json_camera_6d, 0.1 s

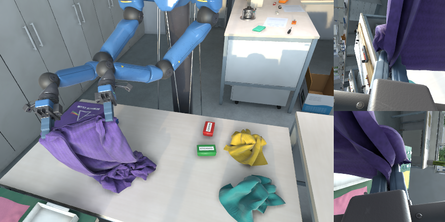R -421 87 771, 18 90 -39, 0 -39 -92, 8. L -214 30 815, 18 90 -39, 0 39 92, 8. Base. Camera 1713, -8 -77 -63
{"right": {"position": [-0.421, 0.087, 0.771], "rotation": [0.983, -0.168, 0.070, -0.002, -0.395, -0.919], "gripper": 0.008}, "left": {"position": [-0.214, 0.030, 0.815], "rotation": [-0.984, 0.165, -0.070, 0.001, 0.394, 0.919], "gripper": 0.008}, "base": [0.000, 0.000, 0.000]}

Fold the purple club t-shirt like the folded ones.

{"right": {"position": [-0.419, 0.084, 0.774], "rotation": [0.984, -0.162, 0.070, 0.000, -0.394, -0.919], "gripper": 0.005}, "left": {"position": [-0.211, 0.029, 0.817], "rotation": [-0.985, 0.161, -0.068, 0.002, 0.395, 0.919], "gripper": 0.005}, "base": [0.000, 0.000, 0.000]}
